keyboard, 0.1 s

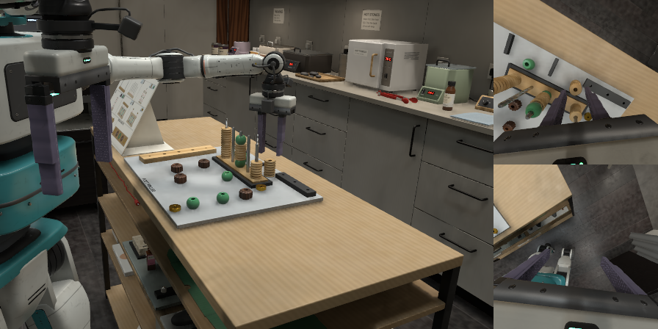R -231 219 607, 0 100 0, -18 0 -98, 128. L 83 397 1301, 0 100 0, 90 0 -44, 46. Base. Camera 493, 1 32 95, 100 -3 0

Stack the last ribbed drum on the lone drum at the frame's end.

L> f9
